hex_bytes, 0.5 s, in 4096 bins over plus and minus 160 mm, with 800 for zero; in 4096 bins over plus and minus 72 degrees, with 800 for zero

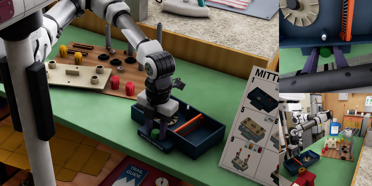R 62 728 872, 0 100 0, 80 0 -59, 35. Base. Camera 768, 1 56 83, 100 -2 0

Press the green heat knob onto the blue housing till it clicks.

8017FE7097FC80D800AEB800800800
